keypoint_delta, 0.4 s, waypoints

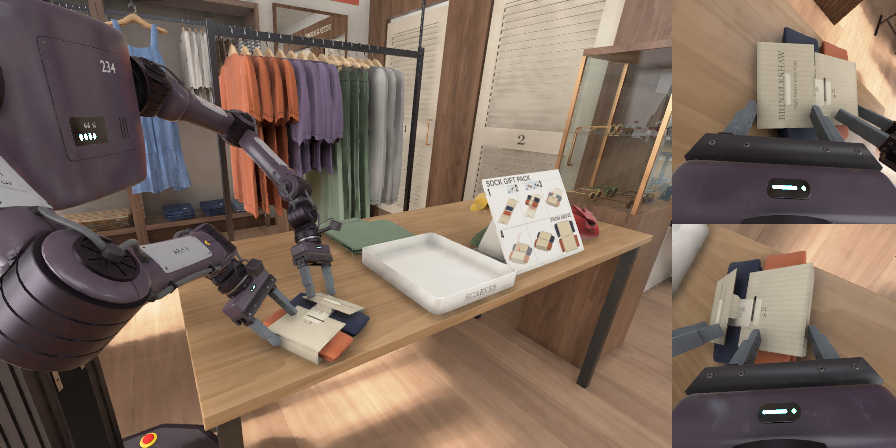R -104 434 569, 66 75 1, -31 28 -91, 68. L -29 431 697, 27 76 -60, -55 -39 -74, 78. Base. Camera 465, 1 34 94, 100 -2 0

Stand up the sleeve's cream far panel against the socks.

R501505500496505494499499501 L500498497502501504497498497 B500500500
